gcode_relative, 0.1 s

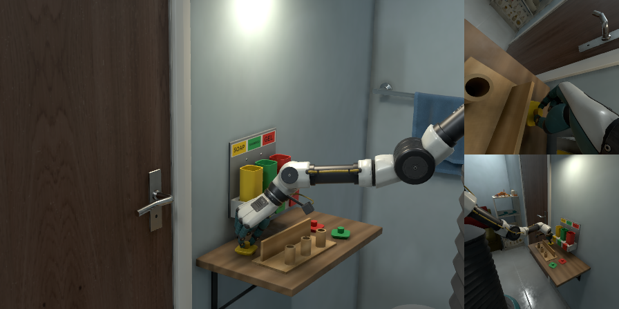R 639 -296 33, 24 -29 -92, 77 64 0, 4, tips 15 34 124, 15 61 125, 6 44 72, -10 40 64, -21 39 58. Base. Camera 523 1442 753, 9 -96 -26, -100 -9 1

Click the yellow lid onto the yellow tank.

G91 G1 X0.8 Y0.7 Z18.1 A0.0 B0.0 C-0.4 S0.0
M100 (middle) 0.0 0.1 -1.1
M100 (ring) 0.0 -0.1 -1.0
M100 (little) 0.2 0.0 -0.9
